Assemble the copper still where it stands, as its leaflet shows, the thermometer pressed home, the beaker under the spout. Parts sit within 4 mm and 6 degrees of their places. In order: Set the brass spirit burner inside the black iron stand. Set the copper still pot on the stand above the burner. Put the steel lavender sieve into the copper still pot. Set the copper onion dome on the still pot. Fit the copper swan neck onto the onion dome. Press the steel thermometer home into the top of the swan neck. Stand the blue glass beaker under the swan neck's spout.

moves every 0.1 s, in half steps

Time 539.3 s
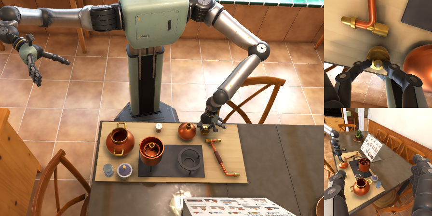C555 R400710435580526446451477416126t500425645i523574647m500574647r477574647e362730538 L577832447501600500402501478019t500517646i523397629m500481648r477397629e623726491

Lt500495499m500507499
Lt500498499m500508499
hold
hold
Lm500508499
hold
Lm500508499
hold
Lm500508499
hold
Lm500509499
Lt500497499
hold
Lm500509498
Lt500497499
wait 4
Lt500495498m500508497
Lt500490496i500504503m500516493r500504503
Lt500484494i500506505m500524489r500506505
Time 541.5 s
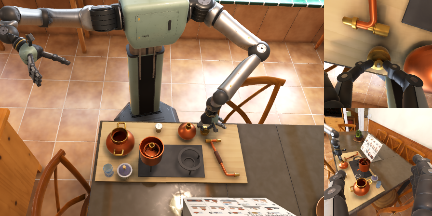C555 R400710435580526446451477416126t500425645i523574647m500574647r477574647e361730538 L577832447501600500402501478014t500518645i523399630m500486646r477399630e623725491

Lt500483493i500506505m500526488r500506505
Li500506505m500523490r500506505
Li500506505r500506505
Li500507505r500507505
Li500507504r500507504
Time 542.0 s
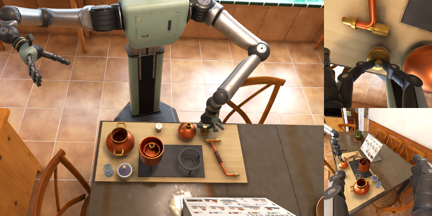C555 R400710435580526446451477416126t500425645i523574647m500574647r477574647e362730538 L577832447501600500402501478012t500517645i523409638m500487646r477409638e623725491

Li500507504r500507504
L501502504i500507504r500507504
L501496504i500507504r500507504
L498480500i500507504r500507504
L496458491500502502500
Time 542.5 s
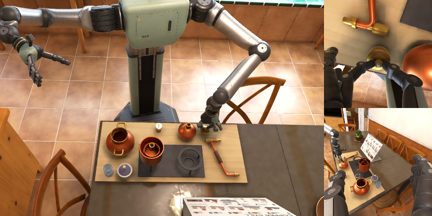C555 R401710435580527446451477416126t500425645i523574647m500574647r477574647e362730538 L577829446500600500402500478012t500517645i523419644m500487646r477419644e624725491

L490438476500504500500t500487495i500504502m500519492r500504502
L481430464500506500500t500488495m500517493
L473430449500510500500t500487495m500519492e473450457
L469434436500512500500t500485494m500522491e460442446
L465446426500512500500m500523490e445438438
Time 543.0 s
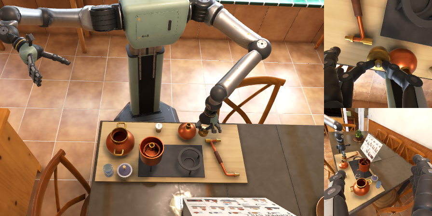C555 R400710435580526446451477416126t500425645i523574647m500574647r477574647e362730539 L570811433500600500401500486012t500517645i523422645m500487646r477422645e618714483

L462464421500510500500e435452438
L459478418500510498500
L455486410500512498500
L455494410498512500500
L458498414498510500500
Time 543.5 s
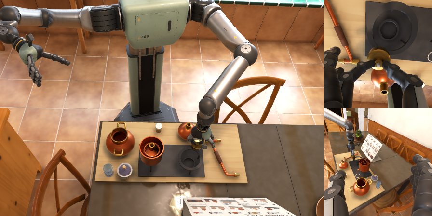C555 R400710435580527446451477416126t500425645i523574647m500574647r477574647e362731538 L559807411501600500400501496012t500517645i523422645m500487646r477422645e598707467

L463502425498510500500
L471506443498508500500
L486510468
L495512487498502499500
L500508498
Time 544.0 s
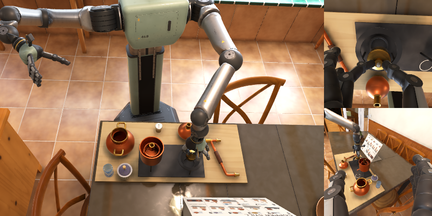C555 R400710435580526446451477416126t500425645i523574647m500574647r477574647e362731539 L553810398501600499400501502012t500517645i523422645m500487646r477422645e582710460

hold
hold
hold
L500504502
L501510504498500499500
L501520504
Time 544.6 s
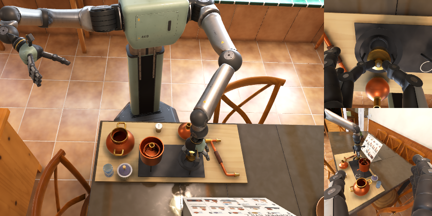C555 R400710435580526446451477416126t500425645i523574647m500574647r477574647e362731539 L552812397501600498400501502012t500517645i523422645m500487646r477422645e582711460

L501532504497500497500
L501546504
L499552504
L500550502
L500546502
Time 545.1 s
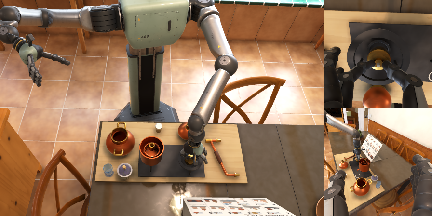C555 R400710435580526446451477416126t500425645i523574647m500574647r477574647e362731539 L552822398503600498400503502012t500517645i523422645m500487646r477422645e578718459

L501534504
L503522503
L503514503
L500508502
hold
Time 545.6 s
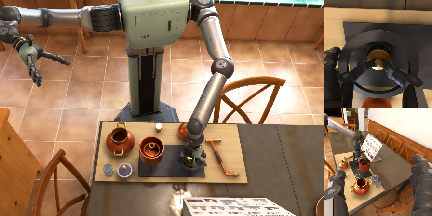C555 R400710435580526446451477416126t500425645i523574647m500574647r477574647e362731539 L553830398503600497400503502012t500517645i523422645m500487646r477422645e576723459

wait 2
L501500504t500492497m500512495
Lt500501500m500501500
Lm500499500
hold
Lt500501500m500499500
hold
Lt500505500i500498499m500495500r500498499
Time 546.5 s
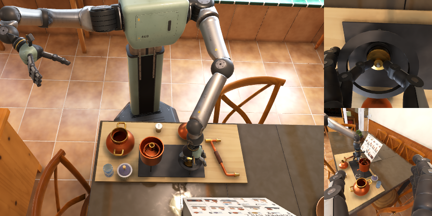C555 R400710435580526446451477416126t500425645i523574647m500574647r477574647e362731538 L552830398503600497400503502017t500519645i523422645m500485647r477422645e576723459

Lt500506500i500487493m500494500r500487493
Lt500505500i500482489m500494500r500482489
Lt500503500i500482488m500498500r500482488
L500496502i500488491r500488491
L499490502i500492494r500492494
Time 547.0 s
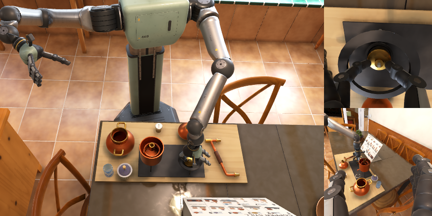C555 R401710435580526446451477416126t500425645i523574647m500574647r477574647e362731538 L553830398503600497400503502026t500523645i523402633m500479647r477402633e576723460

L500478502
L502462501i500498498r500498498
L505452503t500499500
L503448503t500498500i500499499r500499499
L500452502i500496496r500496496
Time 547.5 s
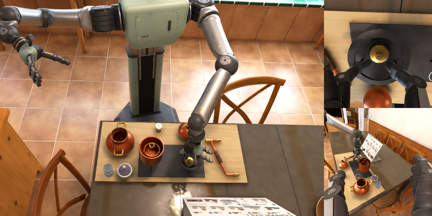C555 R400710435580526446451477416126t500425645i523574647m500574647r477574647e362731539 L552821398503600497400503502026t500523645i523401632m500479647r477401632e580716460

L500466502i500496496r500496496
L501482504
Li500498498r500498498
hold
hold
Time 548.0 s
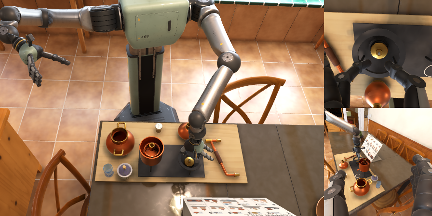C555 R400710435580526446451477416126t500425645i523574647m500574647r477574647e362731538 L552816398503600497400503502025t500522645i523401632m500479647r477401632e581713460

R504500501497498503500t500503500i500497500m500497500r500497500 L513496509
R505504497494496508500t500507500i500493500m500493500r500493500 L525492518498500499500
R508510492489494515500t500509500i500491500m500491500r500491500 L547484529493500498500
R512516489483492523500t500508500i500496500m500496500r500496500 L564480542491500496500
R515518486480492526500t500506502i500498501m500498501r500498501 L579478552488500495500
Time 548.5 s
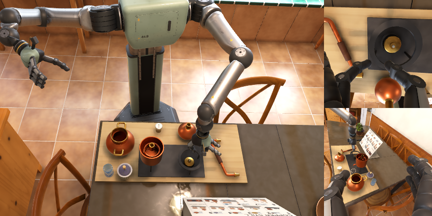C555 R402713432579532447459462417113t500434646i523565647m500565647r477565647e361728537 L564813405506600492400506501025t500522645i523401632m500479647r477401632e594710464

R515520486478490528500t500497500i500500499m500500499r500500499 L582476556488500495500
R513522484476488529500t500499499i500497499m500497499r500497499 L585476557488500495500
R513524484478486528500t500502498i500497499m500497499r500497499 L586476557488500495500
R513524484478486528500i500497500m500497500r500497500 L585476557488500495500
R513522486478486528500t500503501i500497501m500497501r500497501 L585474557488500495500
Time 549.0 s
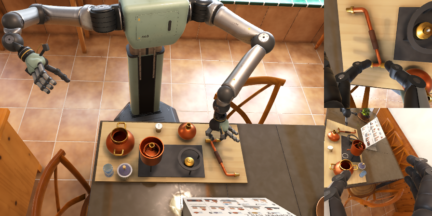C555 R405720427575541449483437424108t500436645i523562647m500562647r477562647e359722535 L587806419511597480401511500025t500522645i523401632m500479647r477401632e618704482

R515522486478486528500t500514502i500491501m500491501r500491501 L587476559488500495500
R515522488478484528500t500501500i500499500m500499500r500499500e493486479 L585478557488500495500
R514524488478482528500t500505500i500498500m500498500r500498500e492486477 L582478554488500495500
R514522488480482528500t500495498i500504499m500504499r500504499e495484479 L569480544491500496500
R514522488480482528500 L552484534493500498500
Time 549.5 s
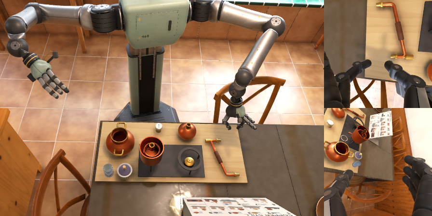C555 R409727423571551452513423437102t500440645i523559647m500559647r477559647e357718530 L608800433515594470401516499025t500522645i523401632m500479647r477401632e635702507

R514524488480482526500 L530490521
R512524489480480526500t500498500 L515496511498500499500
R512524489482480525500i500501500m500501500r500501500
R512524489482480527500 L500498502
R515522492482478525500 L500498502
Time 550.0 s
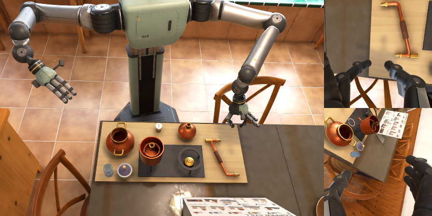C555 R412734419567560455542420457107t500437645i523561646m500561646r477561646e355713525 L610800434516594469401516499025t500522645i523401632m500479647r477401632e637702512

R515522494480476526500
R513522495480476526500
R513522493482478525500
R513522493483476523500
R515524494483476523500e499496473
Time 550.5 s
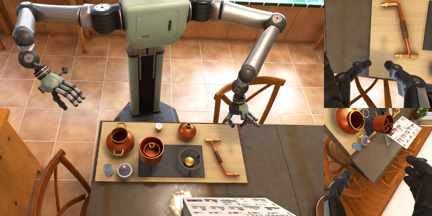C555 R415741417562567459567428483107t500437645i523561646m500561646r477561646e355710519 L610800434516594469401516499025t500522645i523401632m500479647r477401632e637702512

R513524495484476525500e498500469
R514522497484474525500e501494471
R514520497483474523500
R514520497483474523500
R514522497483472523500
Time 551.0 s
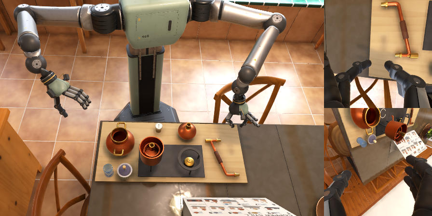C555 R419748415556574462582444512107t500437645i523561646m500561646r477561646e354708513 L610800434516594469401516499025t500522645i523401632m500479647r477401632e637702512

R514522497485472522500
R514522497485472520500
R514522499485472520500
R515522500485470520500
R515520500485470520500
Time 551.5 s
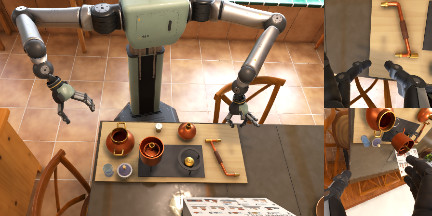C555 R423754414551579466584464542107t500437645i523561646m500561646r477561646e355706506 L610800434516594469401516499025t500522645i523401632m500479647r477401632e637702512

R512520499486472520500
R514522499487470522500
R514520499486470520500
R515520500486470518500
R511518501488472517500
